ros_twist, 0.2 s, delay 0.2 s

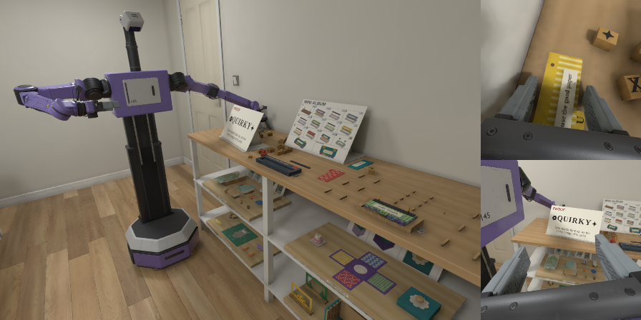R 371 -202 327, -18 98 -7, 95 19 23, 94. L 249 809 19, 69 4 -72, 6 -100 1, 66. Base. Camera 1777 -375 505, -80 49 -35, 54 84 -5

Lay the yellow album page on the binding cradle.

right_twist: {linear: {x: 0.000, y: 0.000, z: 0.000}, angular: {x: 0.00, y: 0.00, z: 0.00}}
right_gripper: {position: 0.094}
left_twist: {linear: {x: 0.000, y: 0.000, z: 0.000}, angular: {x: 0.00, y: 0.00, z: 0.00}}
left_gripper: {position: 0.027}
cmd_vel: {linear: {x: 0.000, y: 0.000}, angular: {z: 0.00}}
